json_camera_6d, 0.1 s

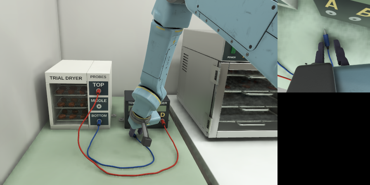R -20 142 746, -27 71 65, 86 -13 49, 25. Camera 396, 4 -95 -32
{"arm": {"position": [-0.020, 0.142, 0.746], "rotation": [-0.429, -0.694, 0.578, 0.863, -0.127, 0.488], "gripper": 0.025}}

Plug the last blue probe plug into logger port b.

{"arm": {"position": [-0.023, 0.148, 0.752], "rotation": [-0.428, -0.696, 0.577, 0.864, -0.127, 0.487], "gripper": 0.025}}
